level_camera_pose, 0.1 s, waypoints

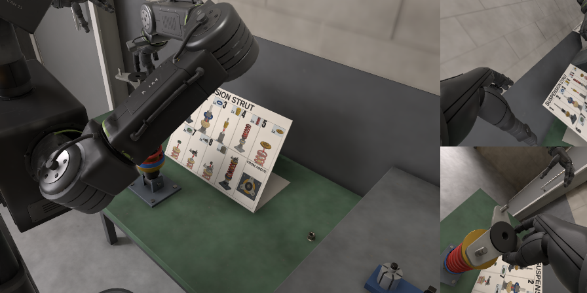R -188 434 898, 6 100 4, -62 1 79, 16, tips 13 29 105, 19 81 106, 4 34 54, -9 36 92, -17 31 46. L -377 374 1168, 59 81 -8, -81 57 -13, 81, tips 13 10 103, 18 -89 104, 3 -90 105, -11 -90 102, -24 -88 86. Base. Camera 835, 0 59 80, 100 0 0
R453608475506600504438501579016t500500500i500500500m500500500r500500500l500500500 L406593542559581492419557487081t500500500i500500500m500500500r500500500l500500500 B500500500

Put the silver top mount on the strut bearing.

R453609475507600504439500579001t503515495i499486502m500499501r500500499 B500501500
